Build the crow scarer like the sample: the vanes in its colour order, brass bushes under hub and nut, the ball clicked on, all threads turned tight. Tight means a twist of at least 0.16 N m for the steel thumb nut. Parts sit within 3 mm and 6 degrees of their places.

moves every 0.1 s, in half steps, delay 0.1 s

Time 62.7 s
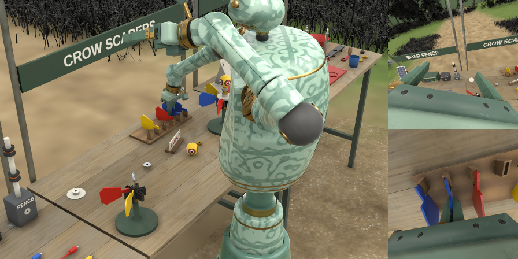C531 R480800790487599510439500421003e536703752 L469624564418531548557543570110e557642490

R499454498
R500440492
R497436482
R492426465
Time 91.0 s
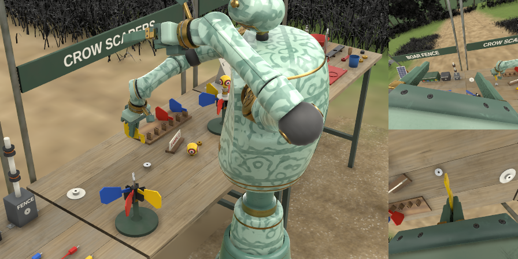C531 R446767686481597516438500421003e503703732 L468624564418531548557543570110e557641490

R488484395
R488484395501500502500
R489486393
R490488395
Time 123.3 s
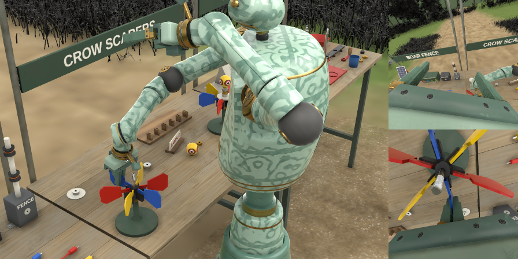C531 R440774621485598512436500423003e485702674 L468624564418531548557543570110e557641490

hold
R502500499500500500511
hold
R500500500
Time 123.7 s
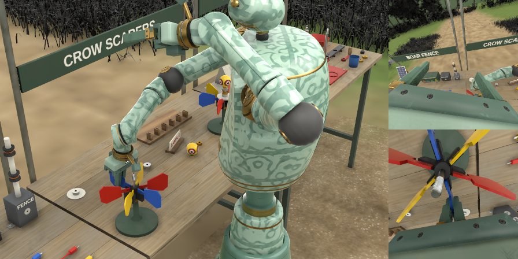C531 R440775621485598512436500423014e485702674 L468624564418531548557543570110e557641490

hold
R500494500500500500516
R503472497
R507446496
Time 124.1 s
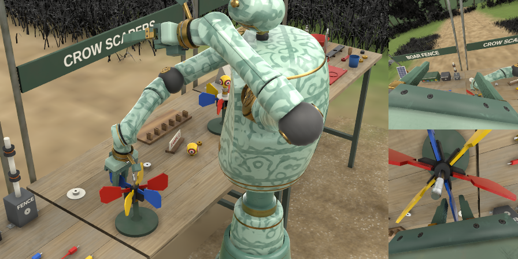C531 R440775620485598512436500423030e485702674 L468624564418531548557543570110e557641490

R511426495
R504418499
R477420519
R453428539
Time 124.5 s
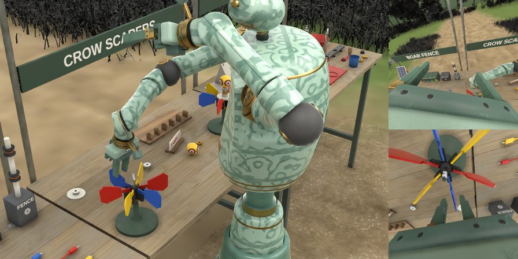C531 R441760619484598512436499423030e482695677 L469624564418531548557543570110e557641490

R450450544
R460466535
R478482519
R493494506
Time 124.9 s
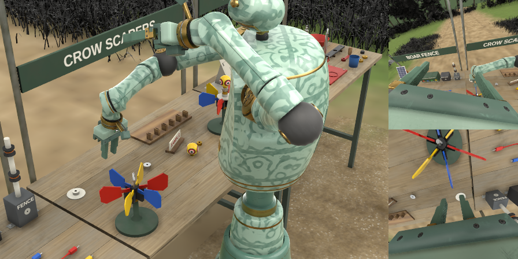C531 R431748628485598512436500423030e479688682 L468624564418531548557543570110e557641490

hold
hold
hold
B504505499
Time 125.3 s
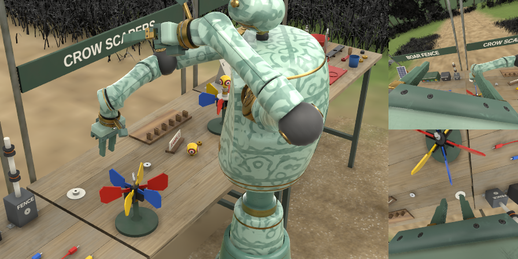C531 R431748628485598512436500423030e479688682 L468624564418531548557543570110e557641490

B511513498
B517520497
B521525497
B522527497
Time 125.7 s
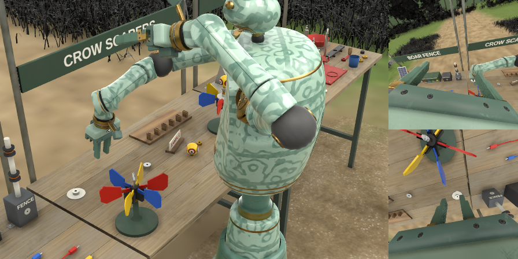C531 R424748622485598512436500423030e473688675 L461624557418531549558543570110e549641483

B521525497
B517520497
B511513498
hold
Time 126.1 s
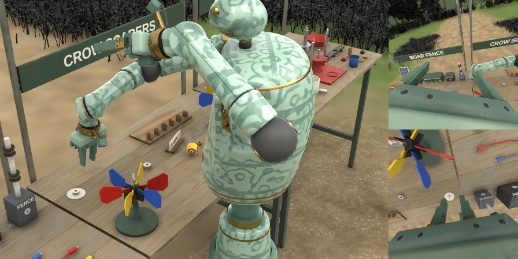C531 R415748614485598513435500424030e465688667 L452625548419531550559542569110e539641474

hold
hold
hold
hold
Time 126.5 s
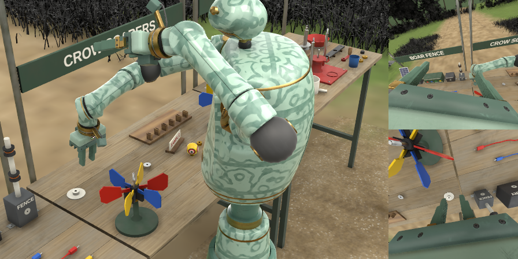C531 R416747615485598512435500424030e465688667 L453624550419531549558543569110e539641474

hold
hold
hold
hold
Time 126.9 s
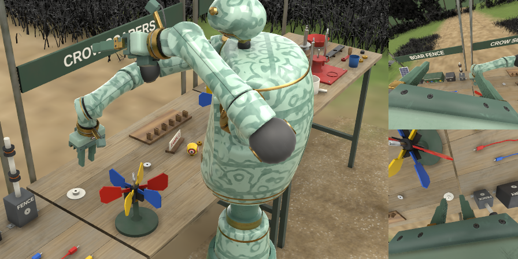C531 R416748614485598513435500424030e465688667 L453624549419531549558543569110e540641474

hold
hold
R500500500500498500500
R501500502500494500500
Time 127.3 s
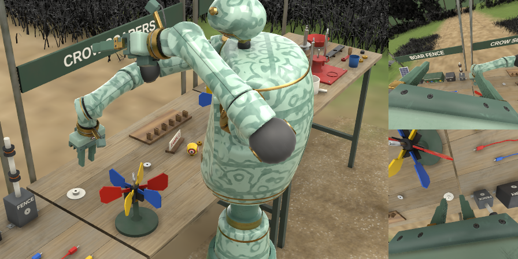C531 R416748614485598513435500424030e465688667 L452624549419531549558543569110e540641474

R500502500500488500500
R500504500500484500500
R498504501499478498500
R498506501499472498500
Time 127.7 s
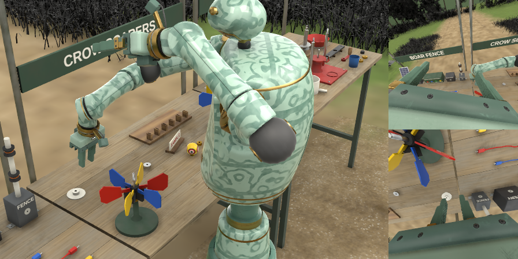C531 R415748614484598510445500416030e465689668 L453624549419531549558543569110e540641474

R498508501500468500500
R496508499500464500500
R494508502501458502500e505520511
R494510502501454502500e508524512
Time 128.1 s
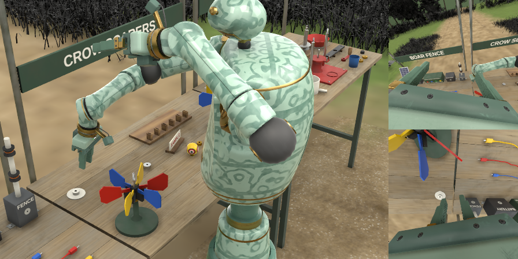C531 R414750614482598506471500404030e466692670 L453624549419531549558543569110e540641474

R494512502503450503500e508522512
R493510504504448505500e509522516
R491510505504444505500e509522516
R491510505506440507500e511522518
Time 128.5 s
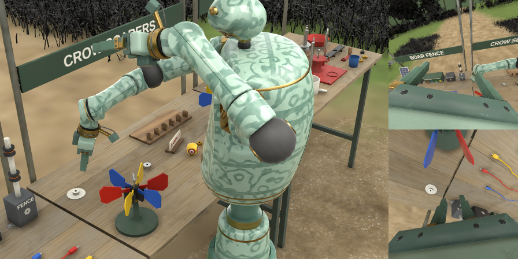C531 R413753615478598500511502401030e468697673 L453624549419531549558543569110e540641474

R490510507507436508500e511524518
R490510509507434510500e512524519
R488510510510434514500e514526519
R487510514513432515500e514526519
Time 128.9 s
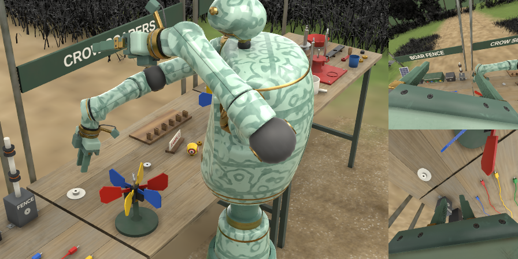C531 R410755616473596494552509415030e470701676 L453624549419531549558543569110e540641474

R486510517515430516500e516526520
R484508517516430518500e516526520
R485506519518432520500e518526520
R486506523523432520500e518526520
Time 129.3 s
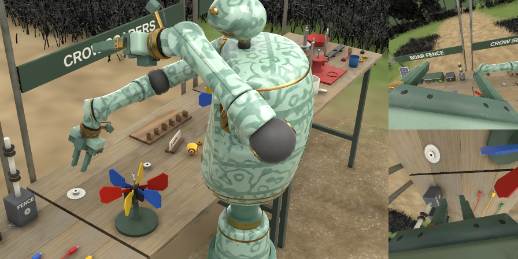C531 R407757620466593489585526454030e473706680 L453624549419531549558543569110e540641474

R486506525525432522500e521524521
R485506527526434524500e521524521
R484504530528434525500e523524520
R486504531530436525500e523524520
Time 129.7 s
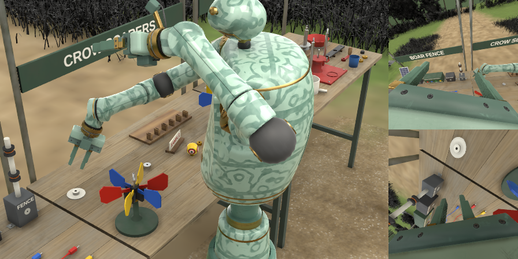C531 R404759625457589486589545507030e478712684 L453624549419531549558543569110e540641474

R487502533532440524500e520520519
R487502533534442523500e520520519
R487500535536446523500e522518517
R489500534536448523500e522518517
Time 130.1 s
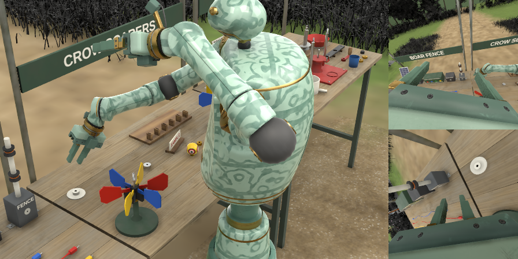C531 R401759633448584486566550556030e482716689 L453624549419531549558543569110e540641474

R491500532535452521500e522516517
R491500534535454519500e519516515
R493498531534458517500e518514513
R493498531534462517500e518512513
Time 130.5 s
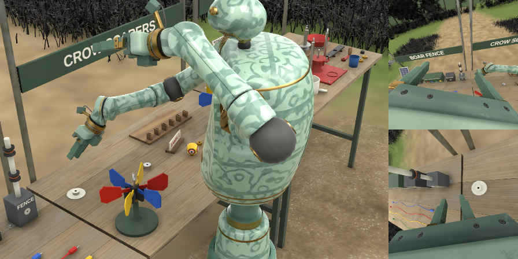C531 R398759641440579487529536589030e488721693 L453624549419531549558543569110e540641474

R494496529532466516500e516510512
R495496526529470514500e516510512
R497498524527472513500e515508510
R496498522524476510500e513506509
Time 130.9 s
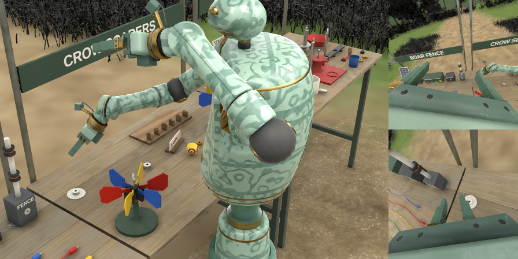C531 R397759646435575489506519598030e490722695 L453624549419531549558543569110e540641474

R497498520521482508500e510506505
R498496515519484507500e508506506
R500498513514488504500e506504505
R500500508509492504500e505502503
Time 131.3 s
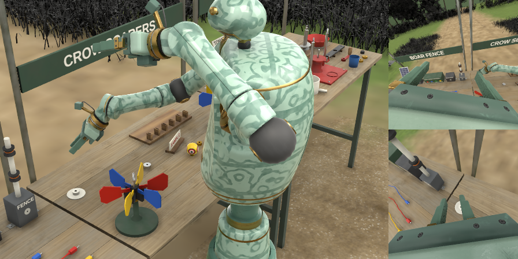C531 R396758650432573491491503600030e493724697 L453624549419531549558543569110e540641474

R499498504505496503500e504502501
hold
hold
R500528500500500500518
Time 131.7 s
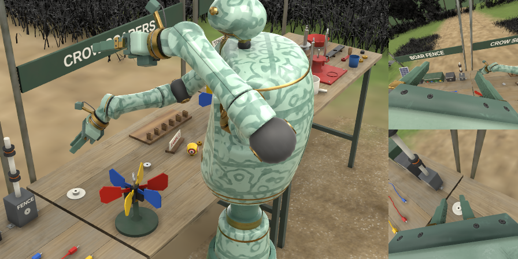C531 R396758651431572492488500599030e493724697 L453624549419531549558543569110e540641474

R501558502
R502584501
R502600499
R502606499
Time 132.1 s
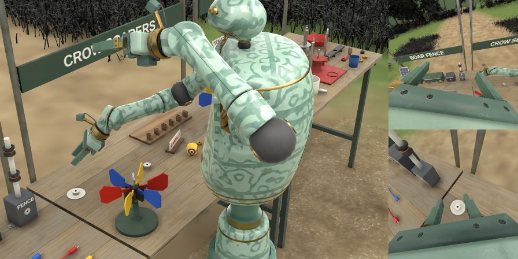C531 R396776651431572492488500599048e495727694 L453624549419531549558543569110e540641474

R502602499
R502588499
R502560499
R502532499
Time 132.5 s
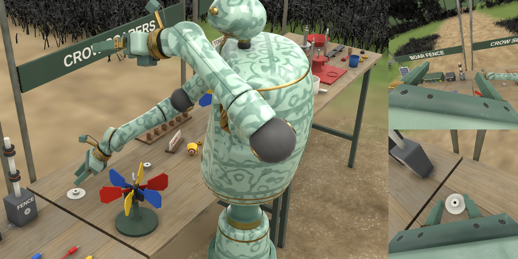C531 R396793651431572492488500599048e495729688 L453624549419531549558543569110e540641474

hold
hold
hold
R496516499
R489532499
